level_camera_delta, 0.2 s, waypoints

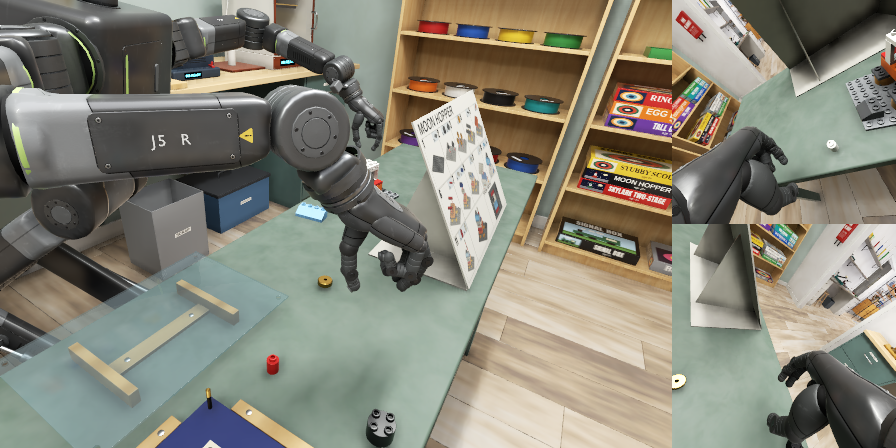R 75 291 390, 0 100 0, 97 0 24, 45, tips 15 17 124, 24 77 125, 6 77 125, -10 40 66, -22 39 60. L 118 352 1126, 0 100 0, -97 0 24, 17, tips 15 -25 124, 15 -69 125, 6 -44 74, -10 -40 66, -21 -39 60. Base. Camera 1173, 4 49 87, 100 -8 0

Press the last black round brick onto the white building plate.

R499502431500497500499t500500500i500500500m500500500r500500500l500500500 L500500500500500500501t500500500i500500500m500500500r500500500l500500499
